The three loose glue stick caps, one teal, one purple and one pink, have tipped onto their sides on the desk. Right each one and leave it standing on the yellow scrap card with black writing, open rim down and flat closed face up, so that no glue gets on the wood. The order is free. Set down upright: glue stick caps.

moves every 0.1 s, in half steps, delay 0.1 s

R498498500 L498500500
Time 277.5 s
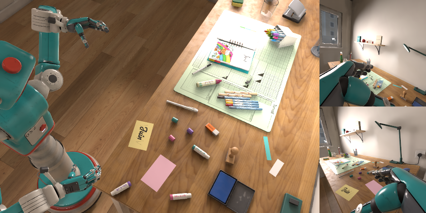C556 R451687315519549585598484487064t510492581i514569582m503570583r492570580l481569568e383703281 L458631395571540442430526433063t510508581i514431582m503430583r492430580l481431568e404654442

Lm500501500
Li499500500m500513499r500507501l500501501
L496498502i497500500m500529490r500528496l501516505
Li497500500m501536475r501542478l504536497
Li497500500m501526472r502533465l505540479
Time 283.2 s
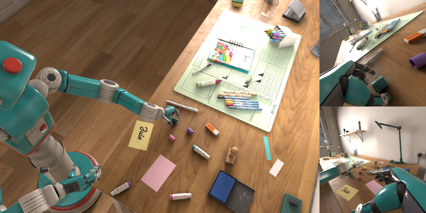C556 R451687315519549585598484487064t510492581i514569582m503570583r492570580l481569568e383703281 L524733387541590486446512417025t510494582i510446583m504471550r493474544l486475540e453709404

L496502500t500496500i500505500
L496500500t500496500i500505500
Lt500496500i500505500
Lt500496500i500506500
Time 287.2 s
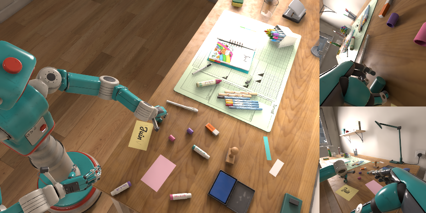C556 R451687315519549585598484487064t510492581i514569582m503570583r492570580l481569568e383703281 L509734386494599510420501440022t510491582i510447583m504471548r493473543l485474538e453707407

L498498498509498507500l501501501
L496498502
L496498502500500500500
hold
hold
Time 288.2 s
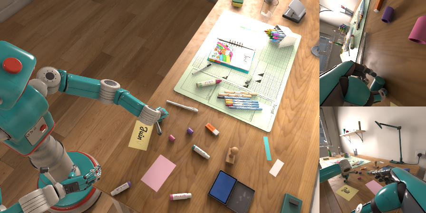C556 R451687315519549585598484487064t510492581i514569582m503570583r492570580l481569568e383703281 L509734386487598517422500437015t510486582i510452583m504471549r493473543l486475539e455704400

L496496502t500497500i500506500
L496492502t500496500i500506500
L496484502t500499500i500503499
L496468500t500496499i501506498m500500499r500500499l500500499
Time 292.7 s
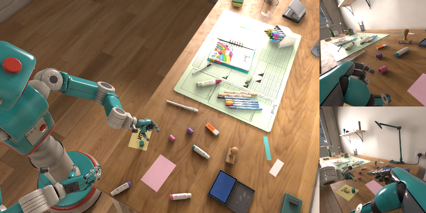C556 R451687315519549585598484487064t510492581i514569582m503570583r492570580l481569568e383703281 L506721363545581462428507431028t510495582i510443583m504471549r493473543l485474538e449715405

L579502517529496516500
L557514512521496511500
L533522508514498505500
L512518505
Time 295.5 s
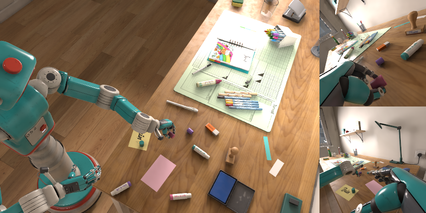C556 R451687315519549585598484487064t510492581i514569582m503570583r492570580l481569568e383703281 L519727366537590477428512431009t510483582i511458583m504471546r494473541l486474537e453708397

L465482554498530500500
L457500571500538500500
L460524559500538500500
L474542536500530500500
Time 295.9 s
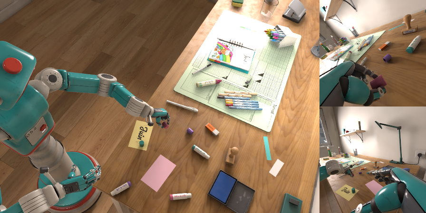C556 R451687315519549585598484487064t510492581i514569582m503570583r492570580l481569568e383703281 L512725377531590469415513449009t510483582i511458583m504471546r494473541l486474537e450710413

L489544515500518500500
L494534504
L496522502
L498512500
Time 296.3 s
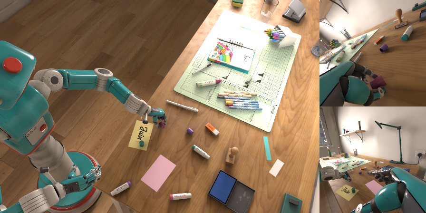C556 R451687315519549585598484487064t510492581i514569582m503570583r492570580l481569568e383703281 L510733379528590466410512459009t510483582i511458583m504471546r494473541l486474537e445712421

L498504500
Lt501494499i500505499l500500499
hold
hold
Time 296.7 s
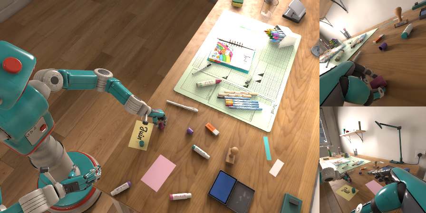C556 R451687315519549585598484487064t510492581i514569582m503570583r492570580l481569568e383703281 L510734380528590466410512459009t510483582i510457583m504471546r494473541l486474537e445713421

hold
hold
hold
L498500500
hold
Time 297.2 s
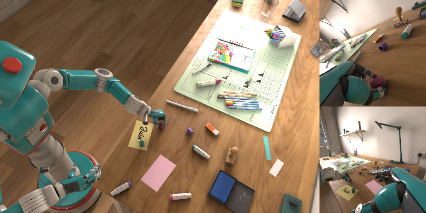C556 R451687315519549585598484487064t510492581i514569582m503570583r492570580l481569568e383703281 L510734380528590466410512459009t511483582i510457583m504471546r494473541l486474536e445713421

hold
L498498500502500502500t501496500i501505499
Lt500499500i500502500
L500498498506500504500t500501500i500499500
L500498498513500509500t500503500i500497500
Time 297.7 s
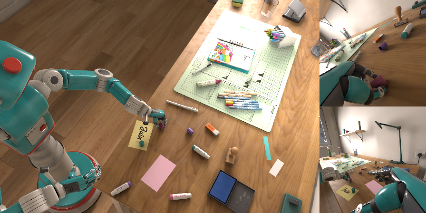C556 R451687315519549585598484487064t510492581i514569582m503570583r492570580l481569568e383703281 L510734379527591467409512459009t511483582i510457583m504471546r494473541l486474536e445712420

L500498496525498518500t500505500i500495500
L502498494538496526500t500508500i500491500m500500501r500500501l500500501
L501496492544496529500t500505500
L501496490544498529500t499502500m500500502r500500501
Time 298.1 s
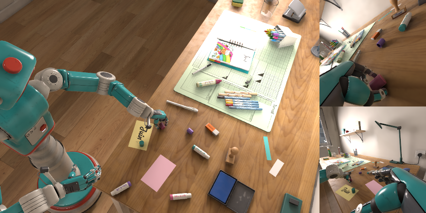C556 R451687315519549585598484487064t510492581i514569582m503570583r492570580l481569568e383703281 L511735379516597483409508460017t511488582i510452583m504471546r494473541l486474537e449711414

L501496492544498529500i500499500m500500502r500500501l500500501
L501496492542496529500m500500502r500500501
L500496496527498518500l500500501
Lr500501501l501501501
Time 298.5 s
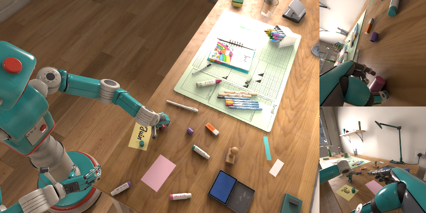C556 R451687315519549585598484487064t510492581i514569582m503570583r492570580l481569568e383703281 L511734378494599514409501459021t510490582i510447583m504471548r494473542l486474538e455705400

hold
L496498502500500500500l500500501
hold
hold
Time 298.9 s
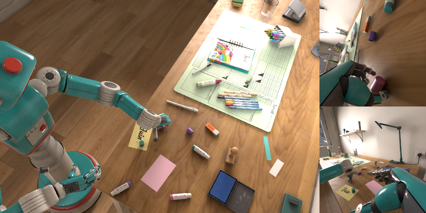C556 R451687315519549585598484487064t510492581i514569582m503570583r492570580l481569568e383703281 L511734378491598519409500459021t510490582i510447583m504471549r494474543l486474539e455704398

L498500500t500495500i500507500
hold
L496500500t500495500i500508500
Lt500495500i500508500
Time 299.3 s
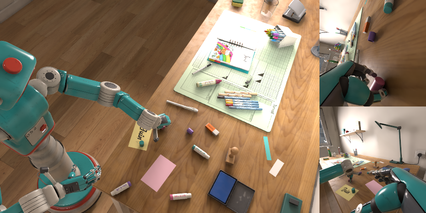C556 R451687315519549585598484487064t510492581i514569582m503570583r492570580l481569568e383703281 L511734377491598519409500459014t510486582i510453583m504471549r494474543l486474539e455704397

Lt500495500i500508500
Lt500495500i501508500
L496492502t500495499i501507498
L496482502i501507497m500500498r500500499l501500499
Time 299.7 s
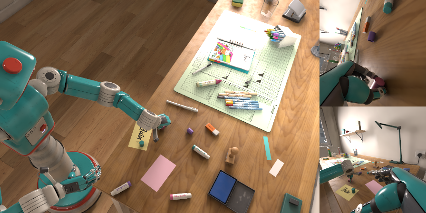C556 R451687315519549585598484487064t510492581i514569582m503570583r492570580l481569568e383703281 L511734377491598519409500459009t510484583i510458584m504471549r494474543l486474539e455704397

L498468500r500500498l500500498
L498460498t501494498m500500498
L496470500m500500498
hold
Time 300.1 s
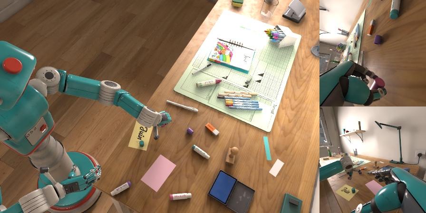C556 R451687315519549585598484487064t510492581i514569582m503570583r492570580l481569568e383703281 L511728377491598519409500459010t510485582i510459583m504471547r494474541l486474538e456701397

L496496502
hold
hold
L492486501488500495500
L484474497473500488500e498502534
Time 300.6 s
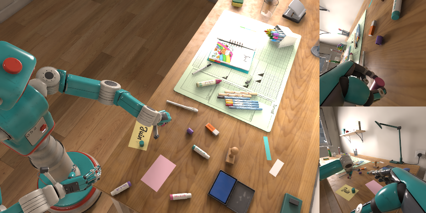C556 R451687315519549585598484487064t510492581i514569582m503570583r492570580l481569568e383703281 L511727377492598518409500459010t510485582i510459583m504471546r494474541l486474538e456702398

L469474492461502483500
L457482489453502481500
L451488485447502479500
L451492485444502478500
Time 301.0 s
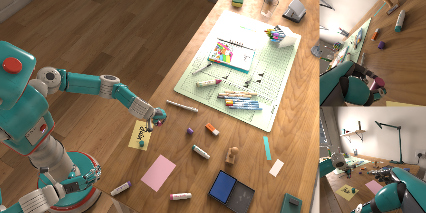C556 R451687315519549585598484487064t510492581i514569582m503570583r492570580l481569568e383703281 L507723375502600494408500460010t510485582i510459583m504471546r494474541l486474538e454705408

L451496485444502476500
L453502483446502477500
L455512483446502477500
L459522485449502479500
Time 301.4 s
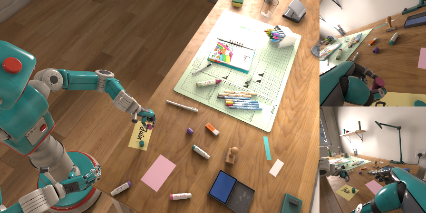C556 R451687315519549585598484488064t510492581i514569582m503570583r492570580l481569568e383703281 L497722370518588456408500461010t510485582i510459583m504471546r494474541l486474538e446712420

L469530490455502481500
L482534495465502484500
L492534501477502489500
L496530502488500495500
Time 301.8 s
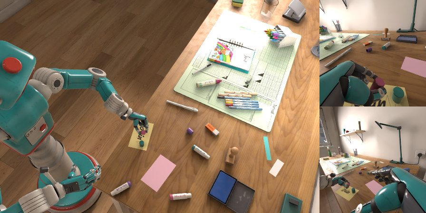C556 R451687315519549585598484487064t510492581i514569582m503570583r492570580l481569568e383703281 L491728367529564429407500463010t510485582i510459583m504471546r494474541l486474538e433720428

L496522502
L496514502
L496508504
L495506508
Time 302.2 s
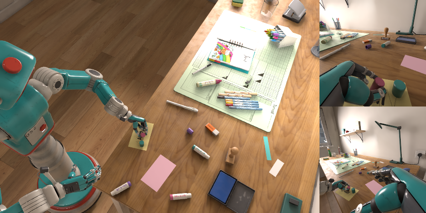C556 R451687315519549585598484487064t510492581i514569582m503570583r492570580l481569568e383703281 L491732368530561427407500463010t510485582i510459583m504471546r494474541l486474538e431721428

L493506512
L495506510
L496504506
hold
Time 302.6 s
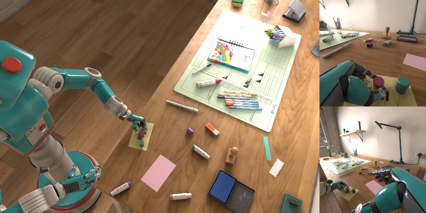C556 R451687315519549585598484487064t510492581i514569582m503570583r492570580l481569568e383703281 L490733369530561427407500463009t511485582i510459583m504471546r494474541l486474538e430721430

Lt497494499i501505499r500499499l501500499
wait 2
Lt499497499i500503499
L498500502500498500500t501500500i499500500r500501501l500500501
Lt500502500i499498500
L498494502t500504500i500496500
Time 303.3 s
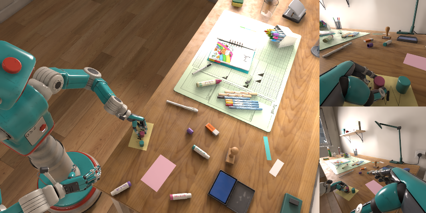C556 R451687315519549585598484487064t510492581i514569582m503570583r492570580l481569568e383703281 L490733370530561427407500462010t512485582i510459583m504471546r494473541l486474537e429721430

L498474502502498500500t499510500i500486499m500500501
L502452502502496500500t499511500i500485499r500500501l500500501e526480500
L520434503504492500500t499506500i500489500
L541426507508486499500t499501500i500496500m500500502r500500501l500500501
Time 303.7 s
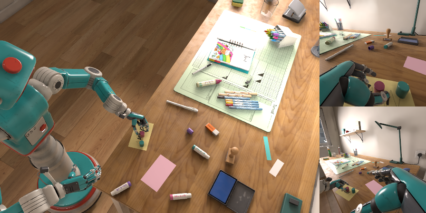C556 R451687315519549585598484487064t510492581i514569582m503570583r492570580l481569568e383703281 L491729370531562428408500461025t511494582i510447583m504471546r494474542l486474538e431719430

L561430510510482499500m500500502r500500501l500500501
L575438513512478499500m500500502
L583444513512478499500
L587448512512476497500
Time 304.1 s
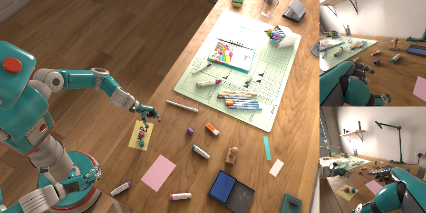C556 R451687315519549585598484487064t510492581i514569582m503570583r492570580l481569568e383703281 L503715372539566436414503450028t510495582i510443583m504471548r494474543l486474539e442714423

L587452514510478497500
L585454514510478497500
L581460513510480497500
L571468509508484497500
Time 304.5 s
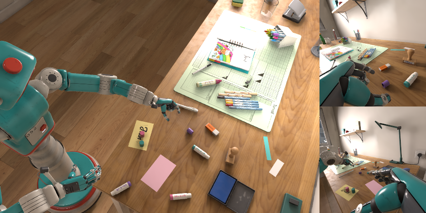C556 R451687315519549585598484487064t510492581i514569582m503570583r492570580l481569568e383703281 L522705375549570449423508437028t510495582i510443583m504471549r494474543l486474539e452707411

L551488507506490498500
L532506502504492500500
L514510501
hold
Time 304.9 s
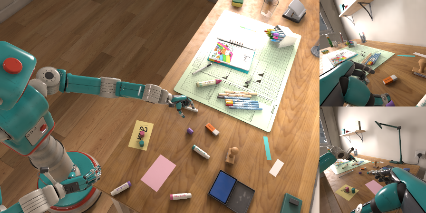C556 R451687315519549585598484487064t510492581i514569582m503570583r492570580l481569568e383703281 L534702376553573456428512431028t510495582i510443583m504471549r494474543l486474539e457699401

hold
L496500502
hold
hold
R498504500 L496504500
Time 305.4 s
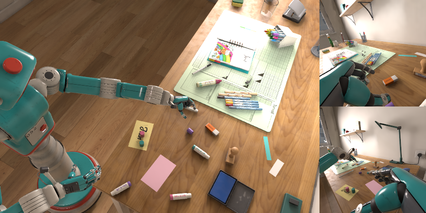C556 R451687315519549585598484487064t510492581i514569582m503570583r492570580l481569568e383703281 L535703376554573457429512431028t510495582i510443583m504471549r494474543l486474539e457699400

R498518500e508522501 L496518500e501522486
R498534500e510542501 L496534500e503548478
R500548500e510554501 L498548500e502562476
R498554500500500500500e506556502 L498554500e501564478
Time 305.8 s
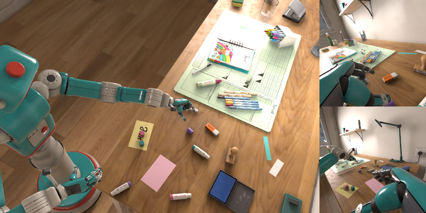C556 R452692315519549585598484487064t510492581i514569582m503570583r492570580l481569568e383707281 L535708376554573457429512431028t510495582i510443583m504471549r494474543l486474539e457704399

R496550502e506552500 L496550500e501560482
R496544502e506550498 L494544500e503556484
R498540502e508548497 L496540502e503554484
R498536500e510546497 L496534502e505550480
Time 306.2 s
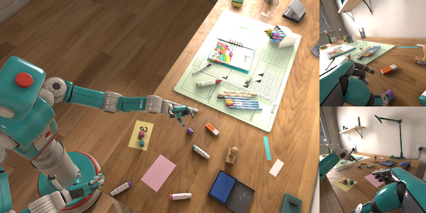C556 R452703315519549585598484487064t510492581i514569582m503570583r492570580l481569568e383718280 L535719376554573457429512431028t510495582i510443583m504471549r494474543l486474539e457717396

R496524500e512538497 L496522502e505542478
R494508502 L494506500e503520480
hold
hold
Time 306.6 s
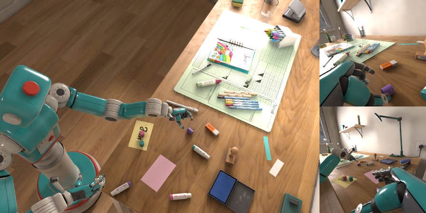C556 R451707315519549585598484487064t510492581i514569582m503570583r492570580l481569568e385725279 L535723376554572457429512431028t510495582i510443583m504471549r494474543l486474539e457726392

hold
hold
L510526495t500498500i500502500
L519548491502502498500t500496500i500505500
